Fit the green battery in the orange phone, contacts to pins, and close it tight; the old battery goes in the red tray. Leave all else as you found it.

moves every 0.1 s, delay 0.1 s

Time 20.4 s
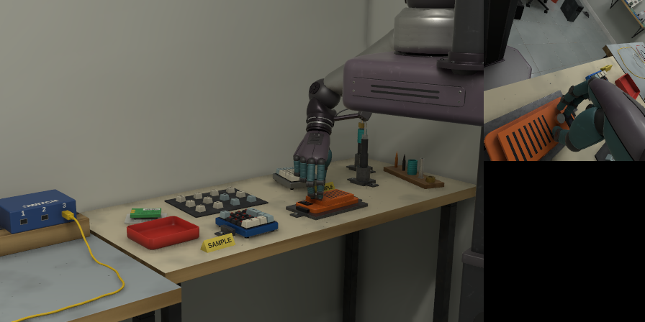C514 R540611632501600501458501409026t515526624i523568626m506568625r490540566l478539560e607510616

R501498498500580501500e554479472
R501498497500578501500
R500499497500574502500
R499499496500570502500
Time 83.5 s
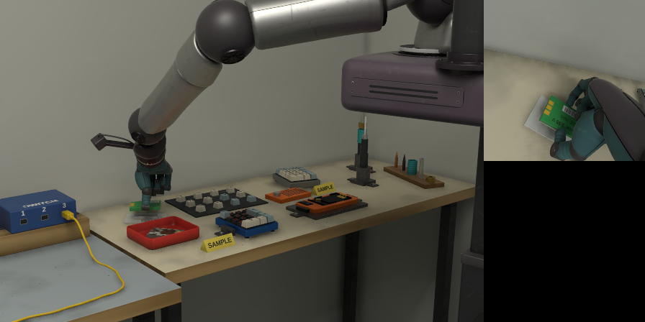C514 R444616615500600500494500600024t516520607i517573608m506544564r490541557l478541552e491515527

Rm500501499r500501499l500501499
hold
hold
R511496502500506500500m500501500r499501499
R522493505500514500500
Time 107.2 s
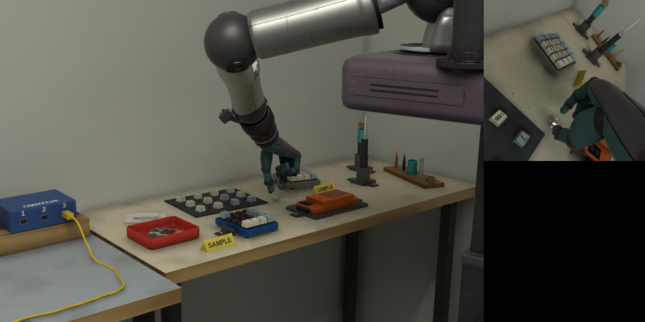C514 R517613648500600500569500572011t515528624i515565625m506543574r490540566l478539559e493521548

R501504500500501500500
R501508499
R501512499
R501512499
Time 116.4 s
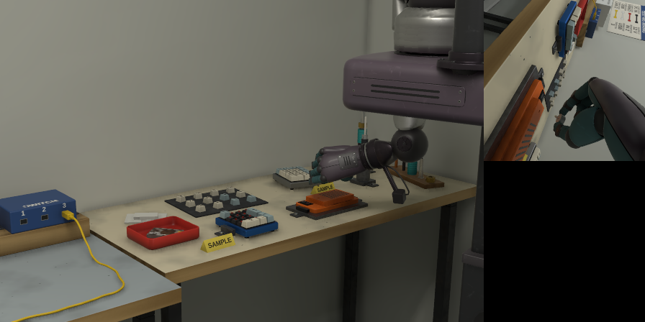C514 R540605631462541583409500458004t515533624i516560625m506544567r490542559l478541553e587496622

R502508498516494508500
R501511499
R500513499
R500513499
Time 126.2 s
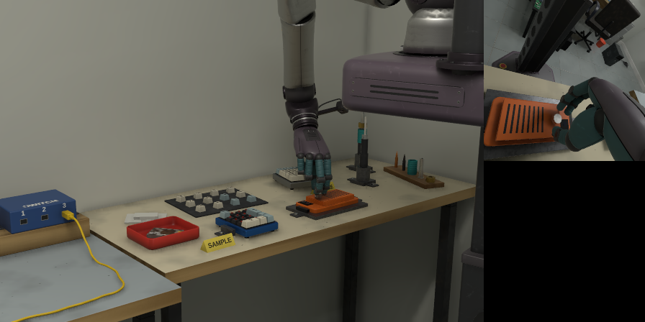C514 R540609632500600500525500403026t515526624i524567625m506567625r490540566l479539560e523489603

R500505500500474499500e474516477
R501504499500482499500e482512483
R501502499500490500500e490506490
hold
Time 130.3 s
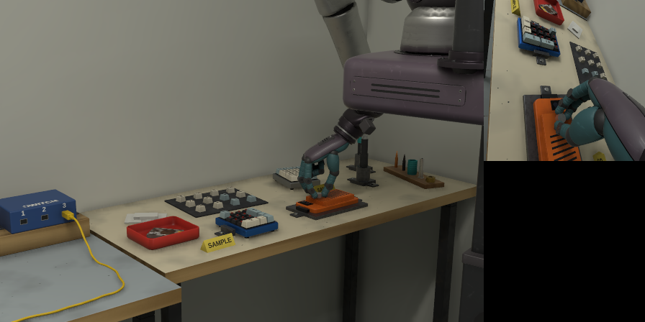C514 R540612632500600500400500507007t516536624i524558625m506558624r490541558l478541552e536482611

R500499499501575500500t501518493m500496498r500502499l500501499e485486488
R500499499501573499500e455496471
R500499500501572499500e435502456
R500498501501570499500e432503448
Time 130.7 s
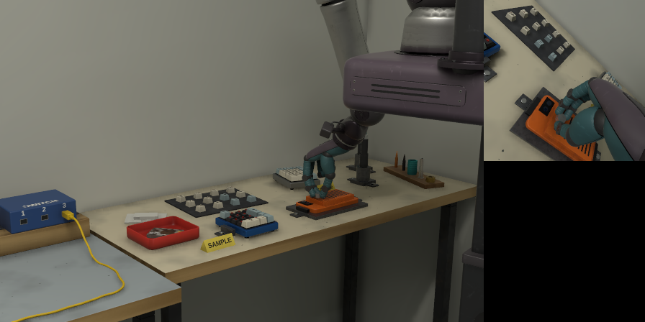C514 R540612631499600499438500579007t515535624i524557625m506558624r490542556l478542551e534477608

R500498501502567499500
R501498501502562500500
R501498501502558500500
R502499501501553500500e438528419
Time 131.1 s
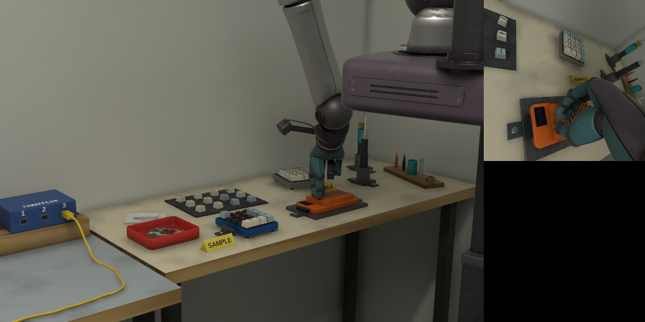C514 R540612631500600500508500600007t515536623i524557625m506558624r490543556l478542551e514478593

R501499501500549500500
R499499502500544501500
R497498502501542501500t499518493m500499499e462591395
R497498502501547501500
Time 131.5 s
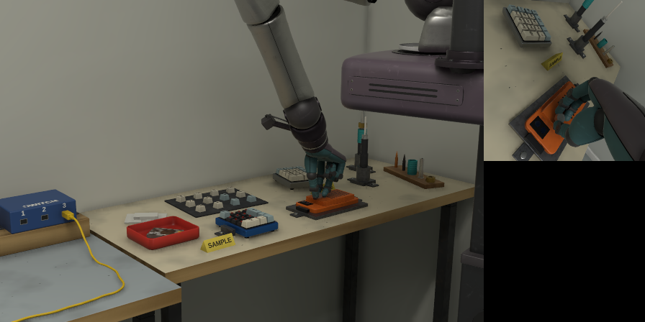C514 R540612631500600499561500580007t517535624i524558625m506556623r490543556l478542551e495489566

R497498503500557500500
R499499503500567498500
R500499503499574498500t503516494m500494498
R501499502499577498500e518518558
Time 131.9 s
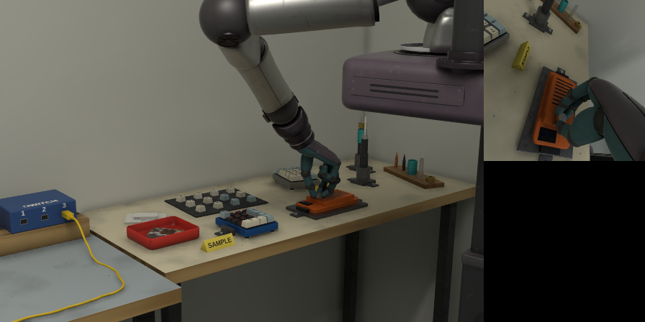C514 R539612631497600500595502532007t512537623i524557625m506560624r490543556l478542551e491512549

R502499502499578499500
R502499501499578499500
R502499501499578500500e533495573
R502499501498575500500
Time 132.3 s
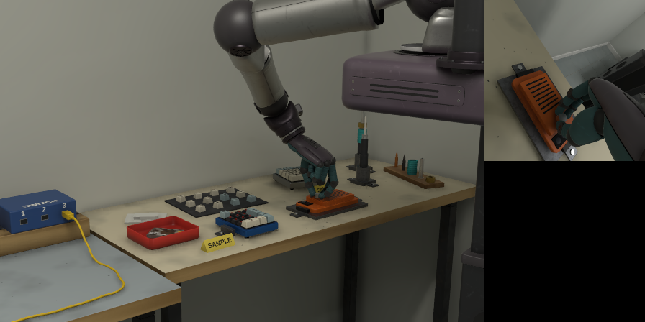C514 R540612632499600502587501450007t513537623i524557625m506560624r490543556l478542551e497516568

R502499501499567501500
R501498500499552501500t502508498i499496499m500497499
R501497500500531501500t499500500i500499500m500499500e515495522
R500497500t500498500i500502500m500502500
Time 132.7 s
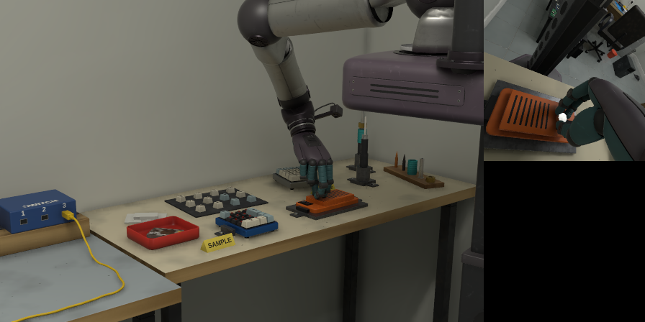C514 R540612632500600501528501404007t513537623i524558625m506560624r490543556l478542551e507513587

R500498500500505500500t500496500i500504500m500504500
Rt501493500i500507500m500507500r500499502l500499501
Rt501493501i499507500r500497503l501497503
Rt501494501m500503500r500498506l500499504
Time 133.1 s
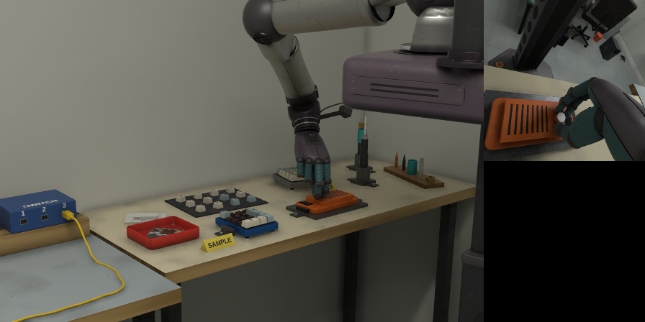C514 R540611632500600500515500401016t513532623i524563625m506564625r490542556l478542551e509512589

Rt501497501i500502500r500499504l500499503
R501499499500497500500r500500503l500501504
R501499499500483500500t501499500r500500502l501499504
R501498499500466500500r500500502l501499504
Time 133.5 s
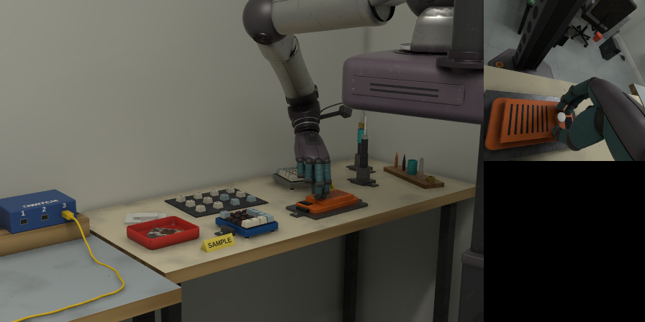C514 R540611632500600500516500401026t514527624i524568625m506567625r490540562l478540556e509512589

R500499499500447500500r500500502e475509461
R499499499500433500500r500500502
R499499499500425499500r500500502e466510432
R499498499500422499500
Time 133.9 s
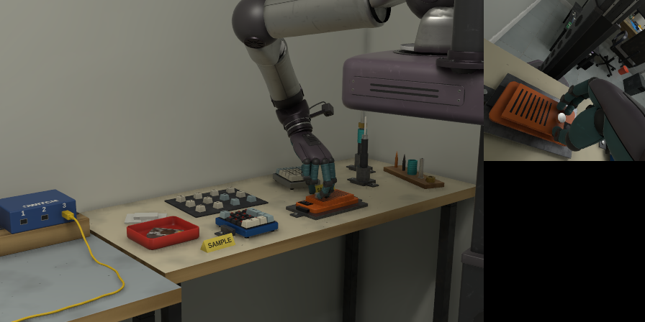C514 R540612632499600501567501426026t515526624i524567625m506567625r490540565l479539559e500515574

R500498499500421499500e473506423
R500498499500421499500
R501498498501421499500
R501498498501424499500
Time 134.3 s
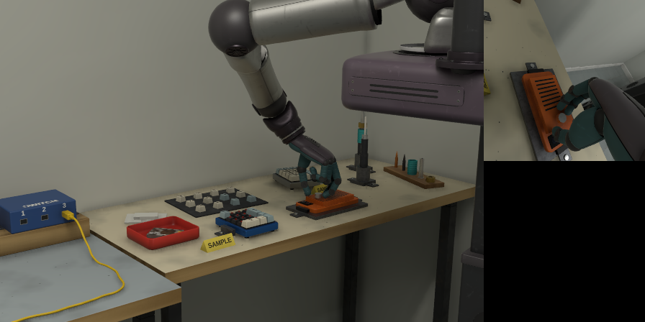C514 R539611632499600500600501491026t515526624i524567625m506567625r490540566l479539560e493515557

R502498498501434499500e492461485
R503499499501447499500
R505499499501457499500
R507499499501462498500e533417592
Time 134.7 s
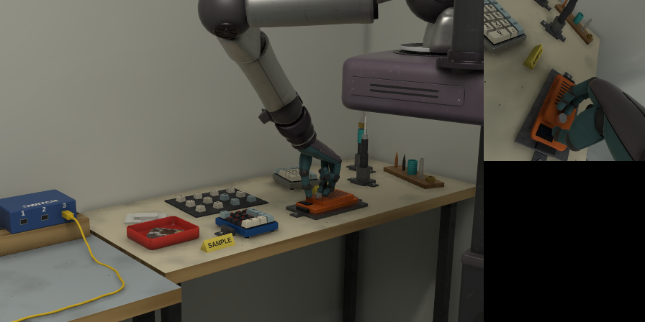C514 R539612631499600499578502563026t515526624i524567625m506567625r490540566l479539560e490505550

R505498499502461498500e552422606
R501497501502456499500e563441600
R496497502501451502500
R495497501500445502500e560482568
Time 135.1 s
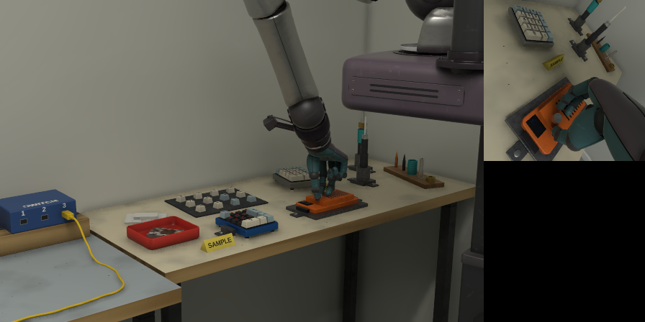C514 R542612631502600499545500590026t515526624i524567625m506567625r490540566l479539560e503481579

R497498500500440503500e556494557
R499499499500434502500
R500500498499430502500
R502501498499427501500e542509534
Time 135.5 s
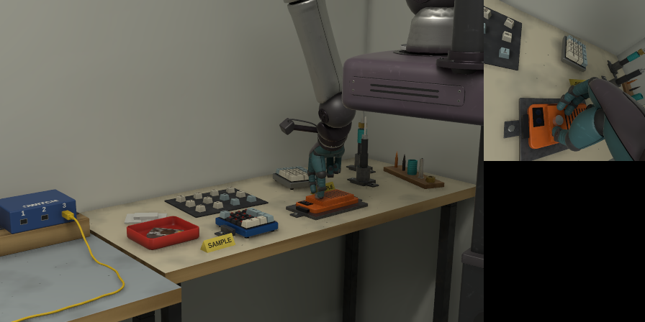C514 R540611632501600501483500599026t515526624i524567625m506567625r490540566l479539560e521476599

R503501498499424501500
R504501498499422500500e521516518
R505501498499421500500e509521511
R506501498499420499500
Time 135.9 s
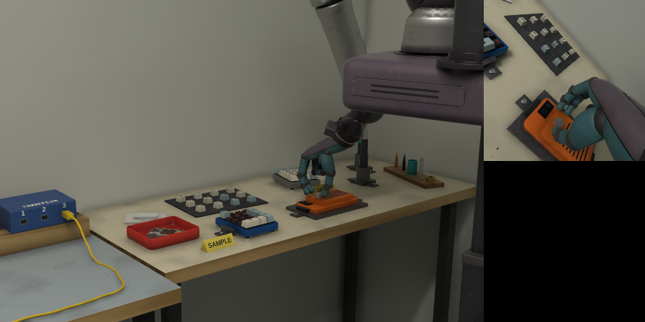C514 R539611632499600501417499555026t515526624i524567625m506567625r490540566l479539560e532479608

R506501499499420499500
R506501500500420498500
R505501501500421498500
R503501501500421498500
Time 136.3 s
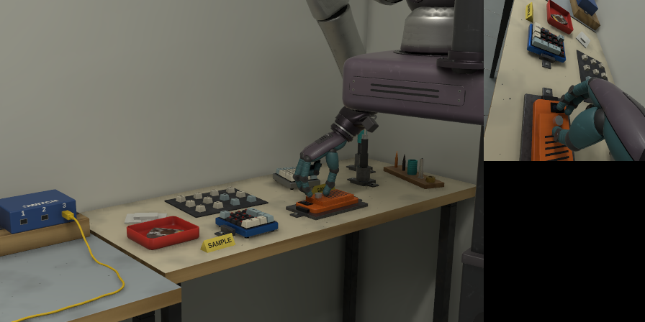C514 R540611632499600501408499461026t515526624i524567625m506567625r490540566l479539560e530489609

R502500501500421499500
R501499500500420499500
R501499500500421499500
R499499500500423499500
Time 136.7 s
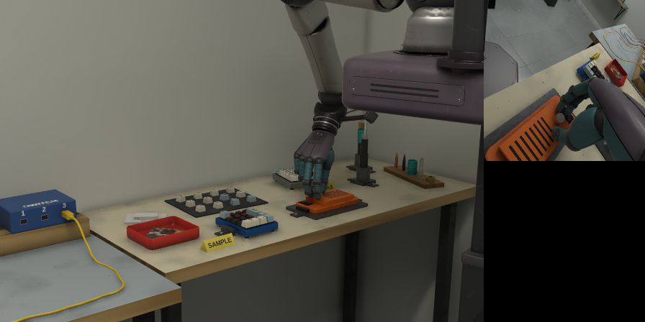C514 R540611632499600501460500408026t515526624i524567625m506567625r490540566l479539560e523496605

R499500500500429499500
R499500500500440499500t500505500i500496500m500496500
R500501500500460499500
Ri500496500m500496500
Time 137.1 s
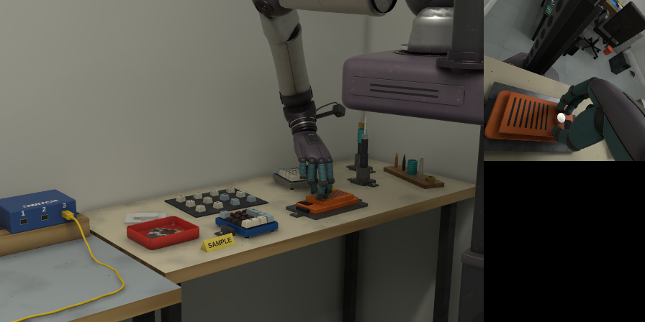C514 R540611632499600500538500408024t515527624i524567625m506567625r490540566l479539560e512500594

R501501500t500504500i500495500m500496500
Rt500504500m500496500
Rt500504500i500495500m500496500
Rt500504500i500496500m500501500
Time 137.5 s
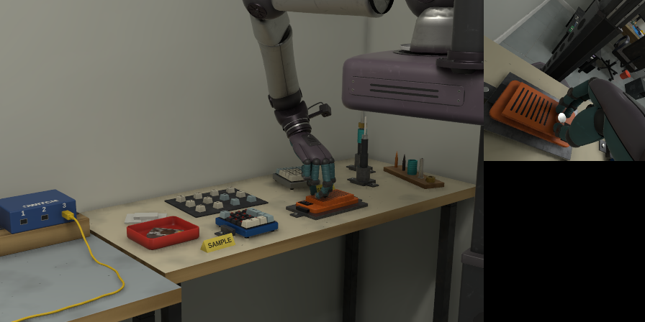C514 R540612632500600500554500416013t515533624i524561625m506561625r490540566l479539560e509501590

Rt500502499i499499499m500499499
Rt501508497i499496498m500496498r500500498l500501498
R501500500500510500500t501514495i498493497m500492497r500500497l501500497
R501499500500526500500l501500497
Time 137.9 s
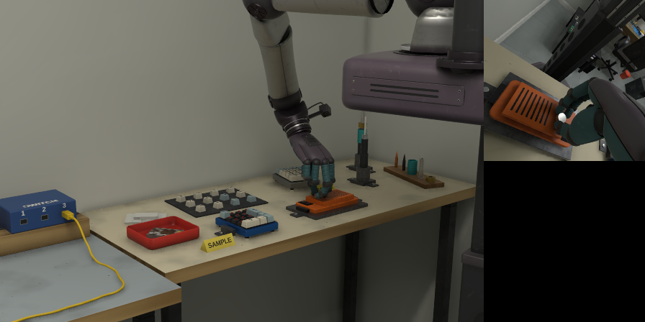C514 R540612632500600500553500415008t515537623i524559625m506561625r490540564l479539558e509501591

R502499500500546500500i498492497m500492497r500500497l501500497
R502499499500562501500t501513495r500500497
R502499499500572501500r500500497l500500498
R502499500500577501500i499493498r500500497l500500498
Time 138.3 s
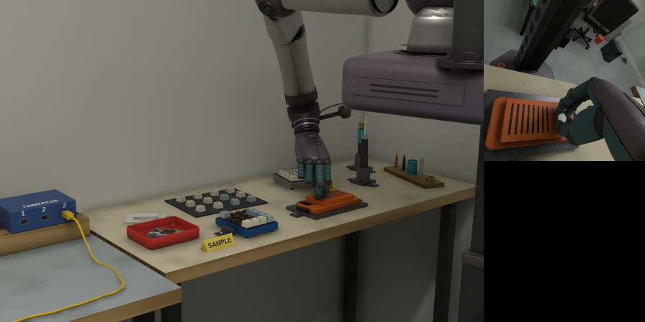C514 R540612632500600500508500400008t515537624i523559625m506560624r491540561l479539555e515500597

R501499499500579501500l500500498
R501499499500579501500r500501498l500501498
R501499499500579501500t502514495i498492497
R500499499500579501500r499501498l500501499
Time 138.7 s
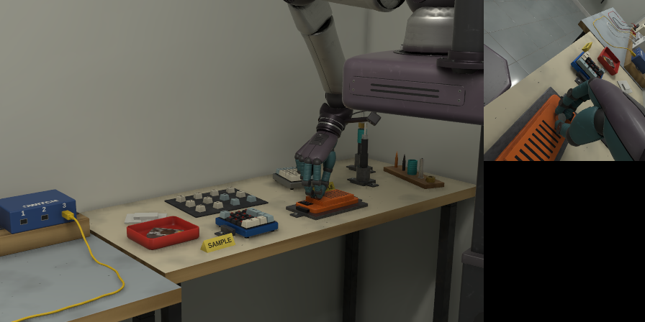C514 R541612632500600500429500429007t515537623i524558625m506560624r491540558l479540553e525494606

R500499499500579500500r499501499l500501499
R500499499500579500500t501517494i498491497m499492497
R500499500500579500500t501520492i498490496r500502499l500501499
R500499500500579500500t501521491m500492496
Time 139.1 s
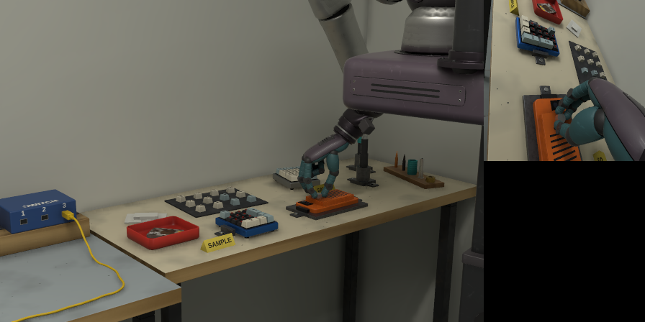C514 R540612632500600500402500519007t516536624i524558625m506557624r490542557l478541551e533483610

R500499500500578500500t501522491m500494497e489482489
R500499499500577500500e470489478
R500499499501575500500e452494465
R500499500501573499500
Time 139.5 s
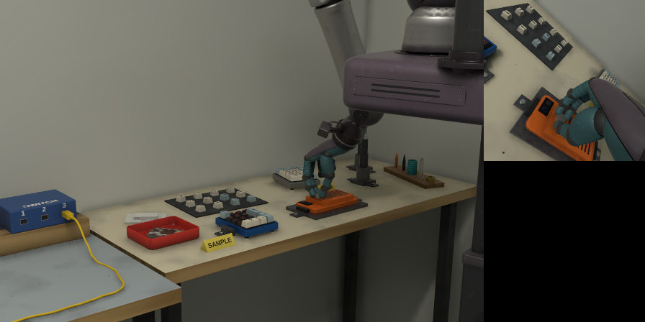C514 R540612631500600499450501587007t515536624i524557624m506557624r490543556l478542551e527478605

R500499501501569499500e446499451
R500499501501564499500
R501499501501559500500
R501499501501554500500
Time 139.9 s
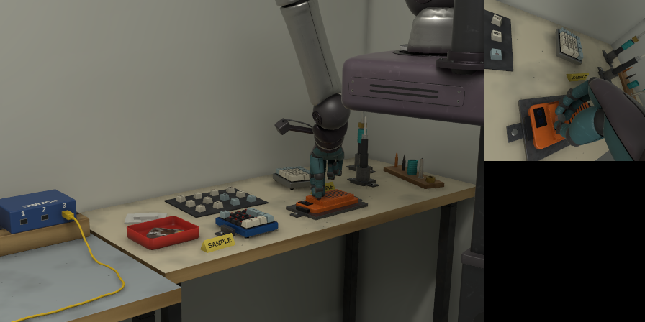C514 R540612631500600500521500598007t515536624i524558625m506557624r490543556l478542551e511478589

R502499501501549500500
R500499501500544501500e439574386
R498499502501541501500e456588392
R497498502501543501500t499522491m500497499
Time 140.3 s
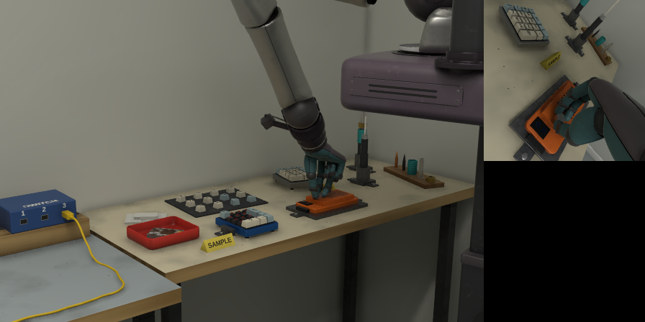C514 R540612631500600499563501578006t517536624i524558625m506556623r490543556l478542551e496487568

R497499503501552499500
R498499504500562499500
R499499504500570498500e511539525
R501499503500575498500t502520492m500493497e516522551
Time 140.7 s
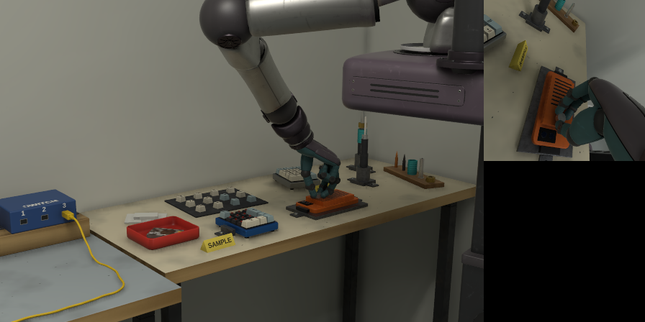C514 R539612631498600500598502520006t513537623i524558624m506559624r490543556l478542551e492514551

R502499502499577498500
R502499502499578499500e527502574
R503499502499578500500
R503499501499577500500t505519492m500491497e535494570
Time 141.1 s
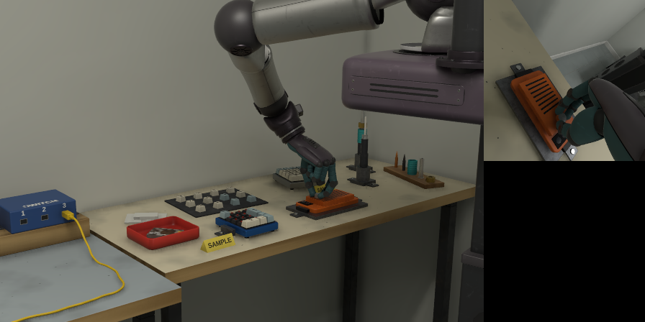C514 R540612632500600501585501448006t512538623i524558624m505559624r490543556l478542551e497516566

R502499501499570500500
R502498501499559500500t503514495i498493498m500494498
R501498500499539501500t500504498i500498499m500499499
R501497500500521501500t499499500i500501500m500502500
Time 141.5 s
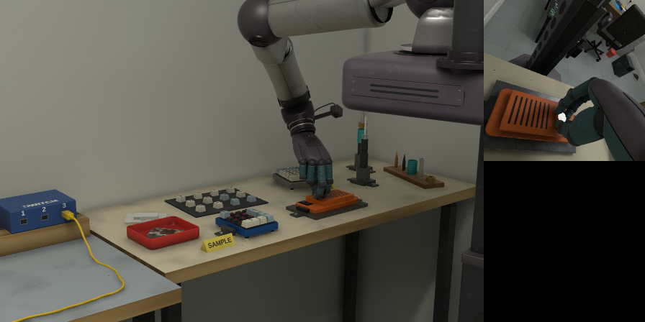C514 R540612632500600500527500404006t514537623i524559625m505559625r490543556l478542551e507513586

Rt499497500i500503500m500503500
Rt500494500i500505500m500505500
Rt501491501i500508500m500508500r500498504l500499501
R501500500500500500500t502493501i499507500m501505500r500499504l501498505
